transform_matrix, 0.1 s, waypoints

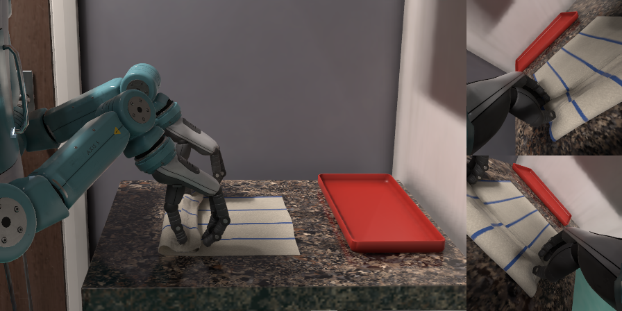R 411 41 94, -1 0 -100, 99 11 -1, 23, tips 15 28 124, 21 66 125, 4 66 125. L 412 273 94, -2 0 -100, -100 -8 2, 23, tips 15 -28 124, 21 -66 125, 4 -66 125. Base. Camera 435 -1015 518, 3 96 -27, 100 -3 1
right matrix: -0.113 0.994 -0.012 0.411 0.994 0.113 0.000 0.041 0.002 -0.012 -1.000 0.094; gripper: 0.023; thumb: 0.015 0.028 0.124; index: 0.021 0.066 0.125; middle: 0.004 0.066 0.125
left matrix: 0.083 -0.996 -0.017 0.412 -0.997 -0.083 0.005 0.273 -0.006 0.017 -1.000 0.094; gripper: 0.023; thumb: 0.015 -0.028 0.124; index: 0.021 -0.066 0.125; middle: 0.004 -0.066 0.125
base: 0.000 0.000 0.000

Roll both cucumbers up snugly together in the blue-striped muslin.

right matrix: -0.113 0.994 -0.012 0.417 0.994 0.113 0.001 0.041 0.002 -0.012 -1.000 0.101; middle: 0.004 0.065 0.125
left matrix: 0.083 -0.996 -0.019 0.418 -0.997 -0.083 0.005 0.273 -0.007 0.019 -1.000 0.101; index: 0.021 -0.065 0.125
base: 0.000 0.000 -0.001
